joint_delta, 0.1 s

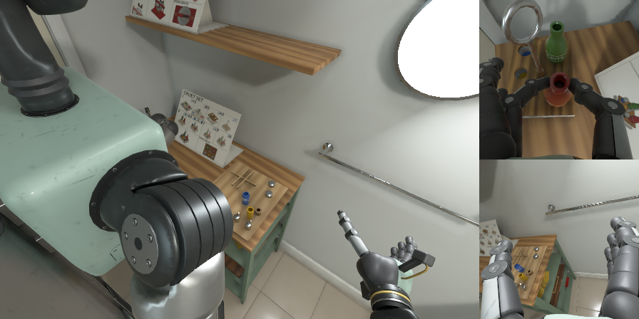R joints -30 25 67 125 -69 13 155, 409 -463 392, 91 35 -21, 30 -92 -25, 126, tips 0 -75 145, 23 74 147, 0 74 147, -23 74 147. L joints 9 -4 22 97 67 -40 68, 462 577 144, 19 74 -64, 96 -26 -2, 19, tips 0 20 144, 23 -78 145, 0 -17 146, -23 -81 144. Torso joints 881. Base. Camera 4 -382 851, 58 45 -68, 64 -76 4

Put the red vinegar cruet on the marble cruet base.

Ri500500500m500500500r500500500 L498499502492490504513485t500488495m500518493r500500500 B500500500
